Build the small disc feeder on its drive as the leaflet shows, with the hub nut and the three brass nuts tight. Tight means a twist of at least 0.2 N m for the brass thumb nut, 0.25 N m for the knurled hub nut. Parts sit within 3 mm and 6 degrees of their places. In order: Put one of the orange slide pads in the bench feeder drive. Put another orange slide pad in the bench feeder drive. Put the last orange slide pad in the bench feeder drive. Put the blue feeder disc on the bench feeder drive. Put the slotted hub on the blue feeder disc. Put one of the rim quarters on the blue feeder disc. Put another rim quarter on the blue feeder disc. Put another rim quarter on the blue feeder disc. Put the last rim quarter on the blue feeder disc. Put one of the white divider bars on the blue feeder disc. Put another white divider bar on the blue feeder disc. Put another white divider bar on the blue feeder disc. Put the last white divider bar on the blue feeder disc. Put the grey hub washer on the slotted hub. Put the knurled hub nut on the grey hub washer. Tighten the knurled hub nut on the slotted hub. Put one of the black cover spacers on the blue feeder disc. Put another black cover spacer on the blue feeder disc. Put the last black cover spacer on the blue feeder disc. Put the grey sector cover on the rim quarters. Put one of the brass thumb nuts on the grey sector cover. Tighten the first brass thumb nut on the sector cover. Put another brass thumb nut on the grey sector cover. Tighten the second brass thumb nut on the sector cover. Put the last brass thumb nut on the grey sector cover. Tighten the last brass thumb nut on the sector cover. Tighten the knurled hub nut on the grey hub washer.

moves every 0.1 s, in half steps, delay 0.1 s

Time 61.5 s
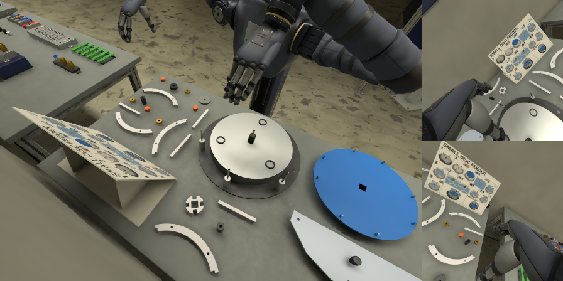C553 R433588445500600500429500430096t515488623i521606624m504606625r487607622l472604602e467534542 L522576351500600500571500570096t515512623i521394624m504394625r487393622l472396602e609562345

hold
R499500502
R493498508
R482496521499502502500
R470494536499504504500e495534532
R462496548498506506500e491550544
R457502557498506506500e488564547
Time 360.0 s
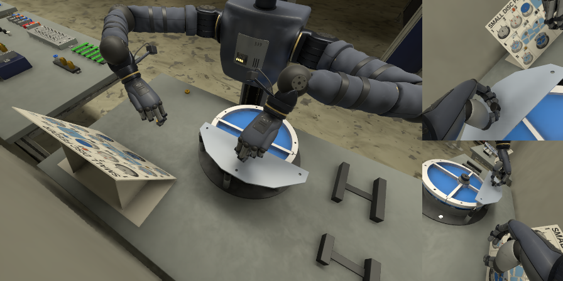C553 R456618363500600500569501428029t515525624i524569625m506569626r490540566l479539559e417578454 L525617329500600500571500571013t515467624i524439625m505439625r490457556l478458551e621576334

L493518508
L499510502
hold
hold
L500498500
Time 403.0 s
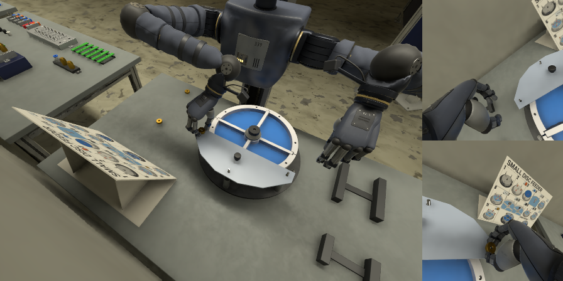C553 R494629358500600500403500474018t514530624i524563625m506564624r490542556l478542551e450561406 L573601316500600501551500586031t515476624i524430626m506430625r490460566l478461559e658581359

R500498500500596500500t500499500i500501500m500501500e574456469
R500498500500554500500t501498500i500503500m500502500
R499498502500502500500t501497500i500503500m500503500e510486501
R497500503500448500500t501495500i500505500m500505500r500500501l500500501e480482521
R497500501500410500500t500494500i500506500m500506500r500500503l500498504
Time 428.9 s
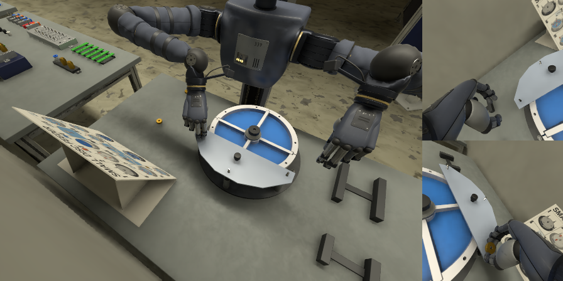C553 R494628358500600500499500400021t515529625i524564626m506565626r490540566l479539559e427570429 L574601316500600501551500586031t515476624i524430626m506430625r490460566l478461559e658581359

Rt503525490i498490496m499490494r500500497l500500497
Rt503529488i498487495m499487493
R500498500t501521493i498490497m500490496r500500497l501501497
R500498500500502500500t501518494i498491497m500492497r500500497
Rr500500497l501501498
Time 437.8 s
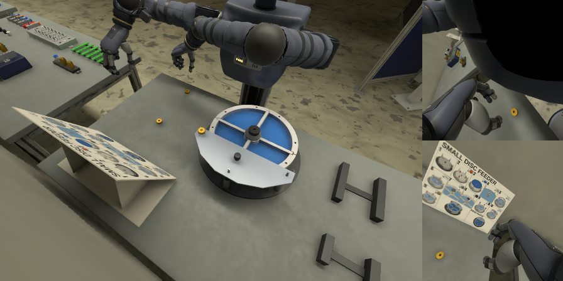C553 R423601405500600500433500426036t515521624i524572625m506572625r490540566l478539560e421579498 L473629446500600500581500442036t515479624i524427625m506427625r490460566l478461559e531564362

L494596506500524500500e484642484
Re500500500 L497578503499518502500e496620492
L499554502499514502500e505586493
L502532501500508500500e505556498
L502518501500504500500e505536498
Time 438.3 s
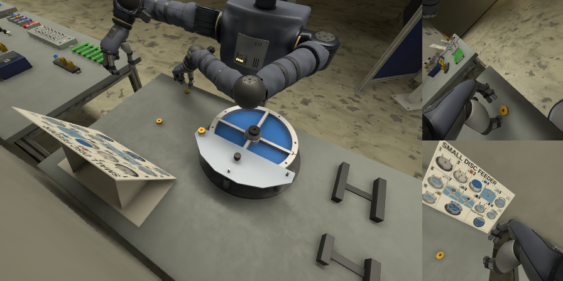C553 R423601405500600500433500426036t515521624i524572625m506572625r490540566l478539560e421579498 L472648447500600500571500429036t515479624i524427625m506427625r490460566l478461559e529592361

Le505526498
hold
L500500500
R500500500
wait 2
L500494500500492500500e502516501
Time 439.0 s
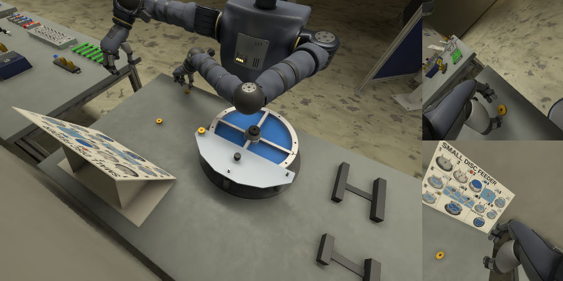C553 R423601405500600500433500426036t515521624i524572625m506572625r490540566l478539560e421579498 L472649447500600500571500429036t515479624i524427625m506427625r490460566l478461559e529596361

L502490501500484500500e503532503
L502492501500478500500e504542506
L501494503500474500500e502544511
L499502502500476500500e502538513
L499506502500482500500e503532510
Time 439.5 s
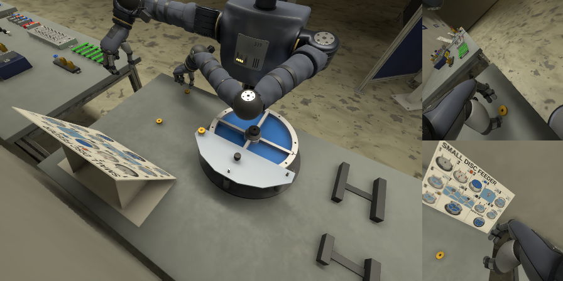C553 R423601405500600500433500426036t515521624i524572625m506572625r490540566l478539560e421579498 L472647448500600500583500444036t515479624i524427625m506427625r490460566l478461559e530606363

L501508503500490500500
L501506503500494500500e502522507
Le502518507
hold
hold
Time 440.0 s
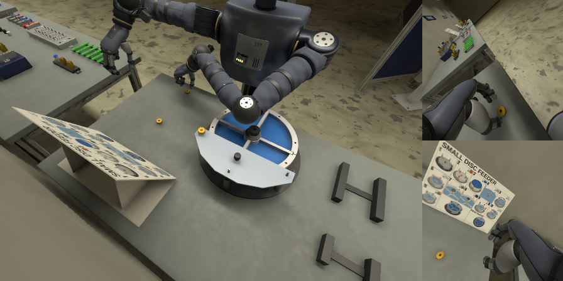C553 R423601405500600500433500426036t515521624i524572625m506572625r490540566l478539560e421579498 L472648448500600500586500449036t515479624i524427625m506427625r490460566l478461559e531611364

hold
L503514497
L504526495e510526501
L504532495498498499500e516548508
L501532496e519556511
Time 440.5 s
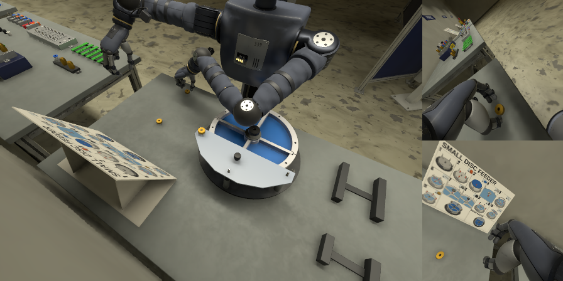C553 R423601405500600500433500426036t515521624i524572625m506572625r490540566l478539560e421579498 L472653447500600499586500449036t515479624i524427625m506427625r490460566l478461559e532615365

L502500501500500500500
hold
hold
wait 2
L501500498500500500500
Le497488497
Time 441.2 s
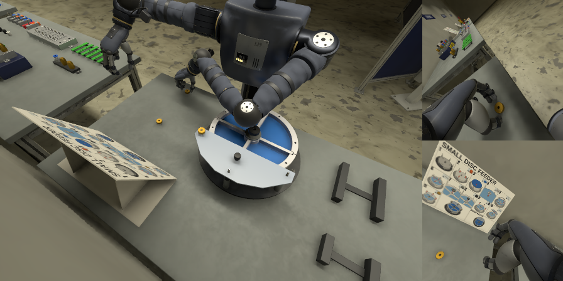C553 R423601406500600500433500426036t515521624i524572625m506572625r490540566l478539560e421579498 L472653447500600499586499449036t515479624i524427625m506427625r490460566l478461559e532615365

Le493476495
Le494474494
hold
hold
hold
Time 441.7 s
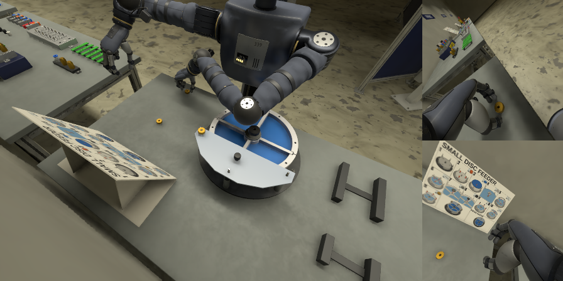C553 R423601405500600500433500426036t515521624i524572625m506572625r490540566l478539560e421579498 L472653446500600499586499449036t515479624i524427625m506427625r490460566l478461559e531611363

hold
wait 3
L501484503502500501500e500510506
L502470505e504522506
L503476503502500501500e502516507
hold
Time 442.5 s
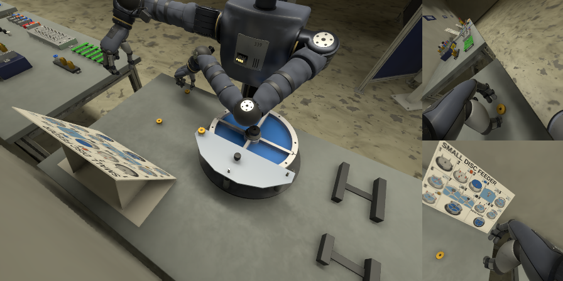C553 R423601405500600500433500426036t515521624i524572625m506572625r490540566l478539560e421579498 L473649447500600500586500450036t515479624i524427625m506427625r490460566l478461559e532614364

hold
hold
L500500500
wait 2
L500498500500508500500
L500496500500518500500
L500494500500526500500
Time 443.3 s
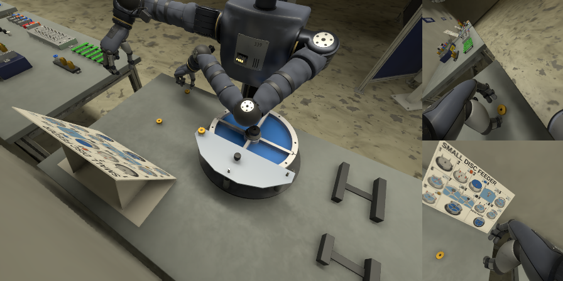C553 R423601405500600500433500426036t515521624i524572625m506572625r490540566l478539560e421579498 L473648447500600500583500444036t515479624i524427625m506427625r490460566l478461559e532613364

L500492500500530500500
L501492498500532500500
L501492498500534500500
L498496499501532498500
L498500499501532498500
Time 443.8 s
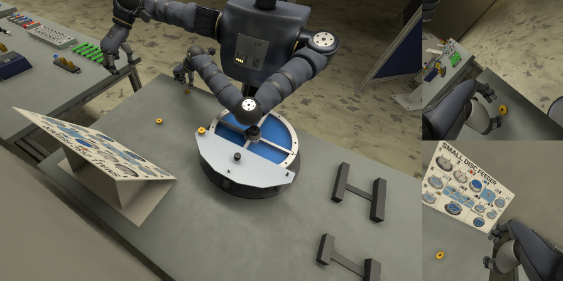C553 R423601405500600500433500426036t515521624i524572625m506572625r490540566l478539560e421579498 L472646447500600500563500422036t515479624i524427625m506427625r490460566l478461559e532610363

L500504500500532500500
L500504500500532500500
L500506500500532500500
L500508500500532500500
L500506500500528500500
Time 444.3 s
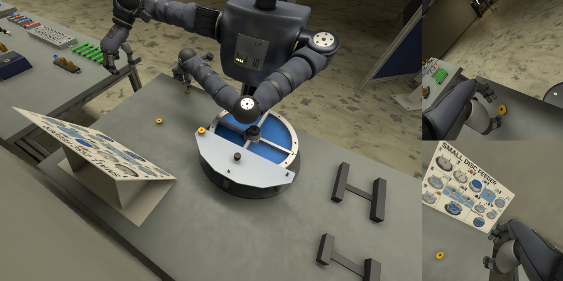C553 R423601405500600500433500426036t515521624i524572625m506572625r490540566l478539560e421579498 L472648447500600500536500407036t515479624i524427625m506427625r490460566l478461559e530611365

L500504500502520501500
L502502501500512500500
L502502501500508500500
hold
hold
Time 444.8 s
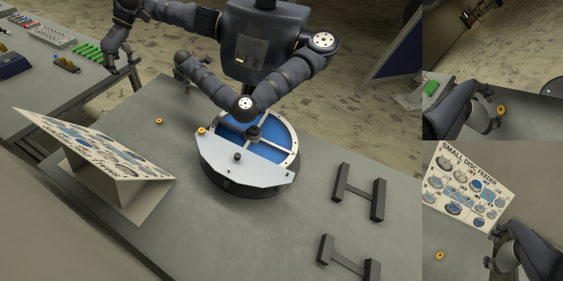C553 R423601405500600500433500426036t515521624i524572625m506572625r490540566l478539560e421579498 L472649447500600500525500403036t515479624i524427625m506427625r490460566l478461559e530612366

hold
L500512500
L500526500
L501532498
L501532498
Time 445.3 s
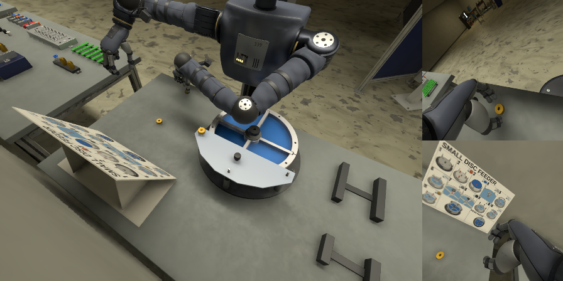C553 R423601405500600500433500426036t515521624i524572625m506572625r490540566l478539560e421579498 L472653447500600500525500403036t515479624i524427625m506427625r490460566l478461559e530614367

L501526498498500499500
L502520501t500496500i500504500m500504500
L505510504t500488500i500512500m500512500
Lt500494500i500507500m500506500
L504496499500500500500t500497499i499501499m500500499r500500498l501500499
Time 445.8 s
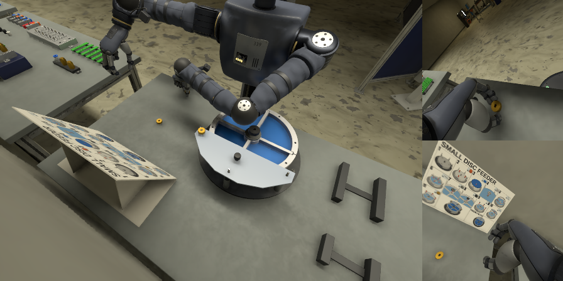C553 R423601406500600500433500426036t515521624i524572625m506572625r490540566l478539560e421579498 L471657446500600498525498403022t515472624i524435626m506436625r490460566l478461559e531615367

Lt500497499i499501499m500499499r500500497l501500498
Lt500495500i500503500m500502500r500500497l500500497
Lt500496500i500503500r500500497
Li500503499l500500498
L503500499500500500500t501496499i499504499m500501500r500499498e499492497
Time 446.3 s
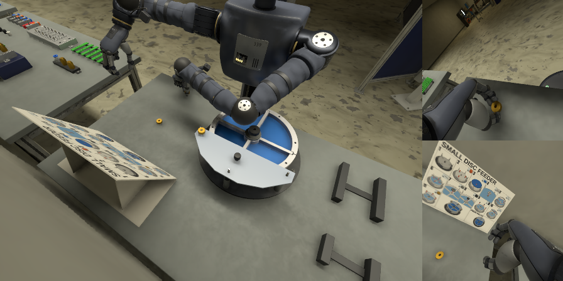C553 R423601406500600500433500426036t515521624i524572625m506572625r490540566l478539560e421579498 L471657446500600497525498403020t515470624i524434626m506436625r490460562l479460556e531615367

Lm500501500e498484493
Le496478492
hold
hold
hold
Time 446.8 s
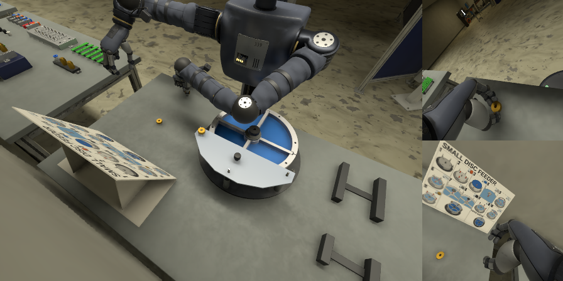C553 R423601405500600500433500426036t515521624i524572625m506572625r490540566l478539560e421579498 L472657445500600497525497403019t515470624i524434626m506437625r490459561l479460555e530612366

hold
Ll500499499
Lt502488497i499508498m500504498e497488497
Lt503481494i499512497m499508497r500499498l500499499e493464491
Lt503480493i499513496m499508497r500500497l500499498e491448489
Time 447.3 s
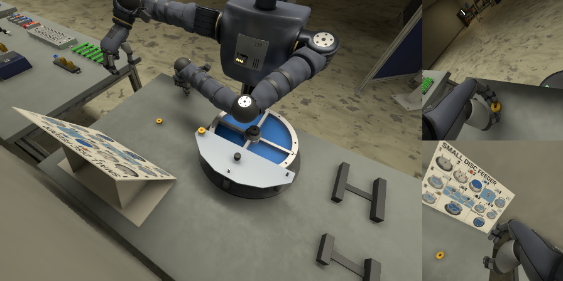C553 R423601405500600500433500426036t515521624i524572625m506572625r490540566l478539560e421579498 L472657446500600497525497403017t515469624i524435626m506439624r490458560l478459554e529608365

Lt503480493i498514496r500499497e490444492
Lt502487496i498511497m500503499r499499497l500499498e491448495
Ll500500498
hold
hold
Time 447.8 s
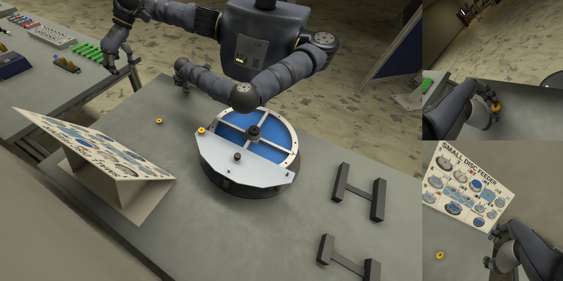C553 R423601405500600500433500426036t515521624i524572625m506572625r490540566l478539560e421579498 L472657446500600497525497403016t515468624i524435626m506440624r490457556l478459551e527598364

L504500499503500499500t502490497i498509497m500502499
L506500500504500499500t501497499i499503499m500501500e508520494
L506502500504500499500t500501500i500499500m500499500e510528495
Lt500502500i500498500m500498500e507524498
Lt500503500i500497500m500496500
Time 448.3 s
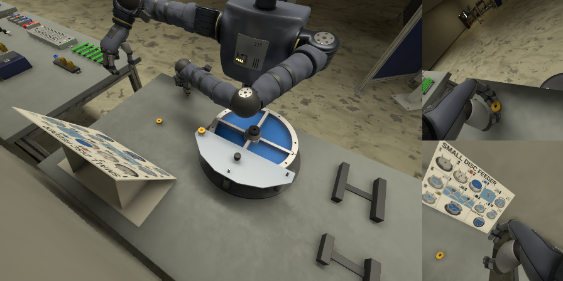C553 R423601405500600500433500426036t515521624i524572625m506572625r490540566l478539560e421579498 L473657446500600500525500403020t515470624i524433626m506438624r490457556l478459551e529603363

L500502500t500498500i499503499m501499501r500502510l501502508e504518501
Lt501493499i499506499m500503500r500502508l501502507e506522502
Lt501488498i499508499m500505499r500500503l501500503
Lt501488497i499507498m500505498r500500497l501499498e506518502
Lt501488496i499508497r500500497
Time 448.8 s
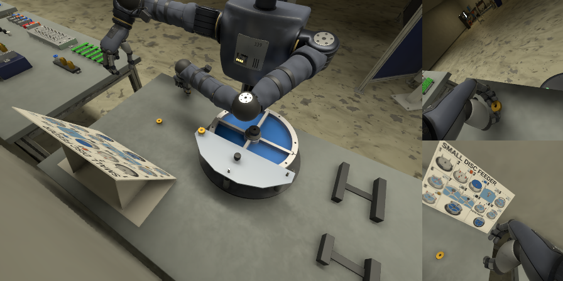C553 R423601405500600500433500426036t515521624i524572625m506572625r490540566l478539560e421579498 L473657446500600500525500403017t515468624i524434626m506439624r490459562l479460556e530607364

Lt502487496i499509497m500505498r500500497l500500498e505522504
Lm500504498l500500498
Lr500499497l500500498e505520504
Ll500499498
hold
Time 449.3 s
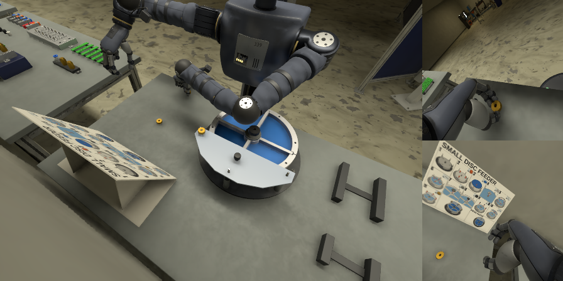C553 R423601405500600500433500426036t515521624i524572625m506572625r490540566l478539560e421579498 L473657446500600500525500403016t515468624i524434625m506440624r490458558l478459552e531612365

Lr500499498l500499498
hold
hold
L500472500500496500500
L503444499500492500500
L504426495500480500500
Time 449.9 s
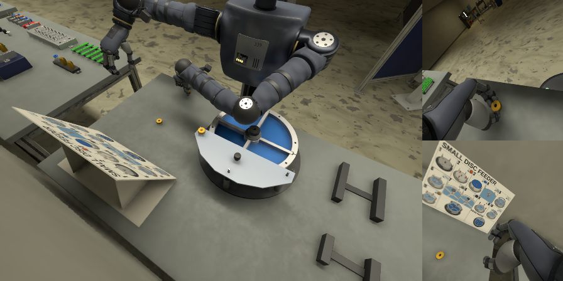C553 R423601405500600500433500426036t515521624i524572625m506572625r490540566l478539560e421579498 L473653446500600500527500404016t515468624i524434625m506440624r490458556l478458551e530609364

L508418490500468500500e504442472
L513418481502464501500t503486496i498510498r500499499e509414461
L518422472500464500500t503484495m500505499e521394452
Re500500500 L526430462500464500500t503482494i498512497m499506498e531386454
L533438454500464500500t502481494i498513496e543404456
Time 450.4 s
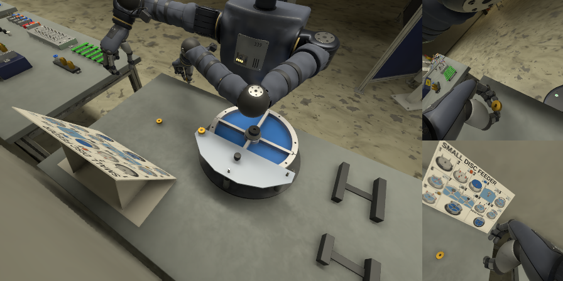C553 R423601405500600500433500426036t515521624i524572625m506572625r490540566l478539560e421579498 L477630439499600500557500418016t515468624i524434626m506440624r490457556l478458551e535586353

L539452444501464498500t502480493i498514495m500507497e555444451
L543464437501462498500i498514496e559476453
L545478433500462500500t503482494m500506498
L547488432500464500500
L548496430501464498500
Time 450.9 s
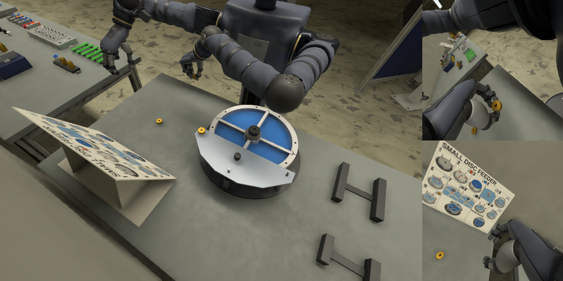C553 R423601405500600500433500426036t515521624i524572625m506572625r490540566l478539560e421579498 L488622423499600500582501442015t515467624i524434626m506440624r490457556l478458551e552577340

L548498430501464498500t503483494i498513496m500505498
L546500429498464499500t503484495i498512496
L546500429498464499500t503485495m500504498
L545500427501464498500
L543500426501464498500
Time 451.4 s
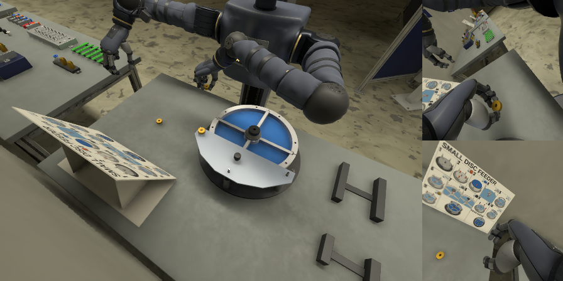C553 R423601405500600500433500426036t515521624i524572625m506572625r490540566l478539560e421579498 L500622405499600501595501470015t515468624i524434626m506441624r490457556l478458551e574576331

L541500425498464499500e582492484
L539500425498464499500e582492488
L536500421500464500500t502488497i498510498m500502500
L536500420501462498500
L536500420499462497500i498510497
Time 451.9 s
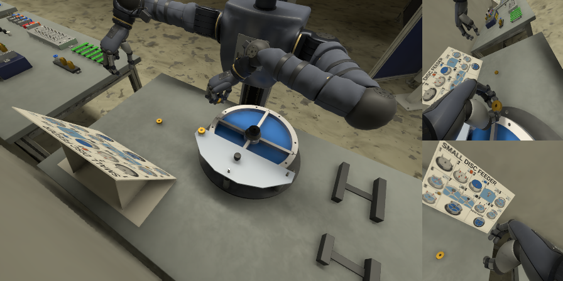C553 R423601405500600500433500426036t515521624i524572625m506572625r490540566l478539560e421579498 L511622384499600501600501504016t515468624i524434626m506440625r490457556l478458551e597576329

L535498419498464499500t502487496
L536498420498464499500t502490497i498509497m500502499
L540500421500464500500t502491497m500501499
L546500423500464500500t502490497e572500519
L550500424498464499500i499508498
